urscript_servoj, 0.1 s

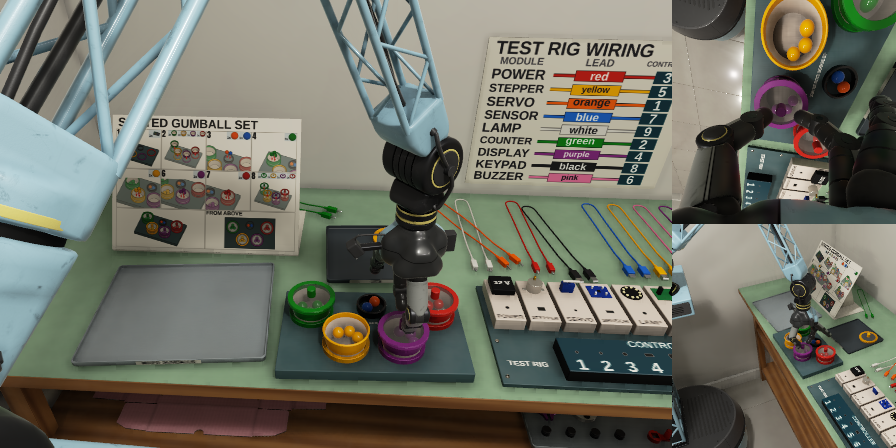R joints 20 43 -13 111 18 28 -58, 588 -307 103, 0 0 -100, 98 20 0, 28, tips 0 -27 176, 30 113 166, 0 24 178, -30 117 163. Torso joints 590. Camera -47 -240 679, 84 7 -54, 9 -100 1
servoj([0.3465, 0.7440, -0.2245, 1.9459, 0.3213, 0.4852, -1.0050])
rq_move(209)
set_thumb([0.000, -0.027, 0.176])
set_index([0.030, 0.113, 0.166])
set_middle([0.000, 0.024, 0.178])
set_ring([-0.030, 0.117, 0.163])
set_torso([0.590])

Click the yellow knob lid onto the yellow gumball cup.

servoj([0.3032, 0.7709, -0.2420, 1.8413, 0.3080, 0.5663, -0.9468])
rq_move(208)
set_thumb([0.000, -0.026, 0.176])
set_index([0.030, 0.123, 0.158])
set_middle([0.000, 0.024, 0.177])
set_ring([-0.030, 0.124, 0.158])
